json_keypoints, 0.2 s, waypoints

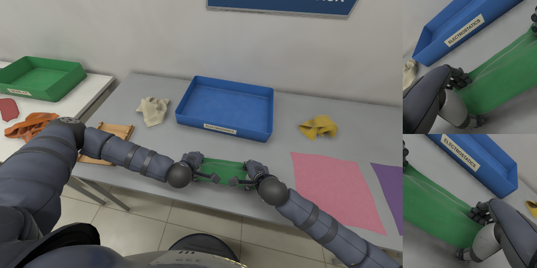R 414 -118 16, 4 7 -100, 100 3 4, 68, tips 15 5 124, 21 88 125, 4 87 125, -12 87 122, -27 88 110. L 414 78 15, 4 -7 -100, -100 3 -4, 70, tips 15 -4 124, 21 -89 125, 4 -89 125, -13 -89 122, -28 -90 109. Base. Head 10 52. Camera 123 13 642, 61 11 -79, 17 -98 0
{"right": {"points": [408.4, -126.8, 135.3, 369.8, -119.5, 13.7, 457.2, -117.2, 17.7], "thumb": [14.7, 4.8, 124.3], "index": [21.2, 87.6, 125.3], "middle": [3.8, 87.1, 125.3], "ring": [-12.3, 87.1, 121.8], "little": [-27.4, 87.6, 109.6]}, "left": {"points": [408.9, 85.8, 135.1, 369.1, 79.4, 13.5, 459.0, 76.5, 17.5], "thumb": [15.4, -4.0, 124.0], "index": [20.9, -89.2, 125.3], "middle": [3.9, -88.9, 125.3], "ring": [-12.6, -89.1, 121.7], "little": [-27.8, -90.3, 108.9]}, "base": [0.0, 0.0, 0.000], "head": [0.175, 0.909]}

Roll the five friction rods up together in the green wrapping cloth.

{"right": {"points": [408.9, -127.4, 132.2, 380.8, -120.1, 10.9, 448.9, -118.3, 14.4], "thumb": [15.7, 24.8, 123.3], "index": [21.2, 78.6, 125.3], "middle": [3.8, 83.1, 124.3], "ring": [-12.3, 83.1, 121.8], "little": [-27.0, 85.5, 109.4]}, "left": {"points": [410.2, 86.1, 132.0, 379.8, 79.4, 10.5, 452.6, 77.2, 14.3], "thumb": [15.4, -19.0, 124.0], "index": [20.9, -81.2, 125.3], "middle": [3.9, -83.9, 124.3], "ring": [-12.6, -82.1, 121.7], "little": [-27.8, -85.0, 109.6]}, "base": [0.1, 0.0, 0.000], "head": [0.177, 0.909]}
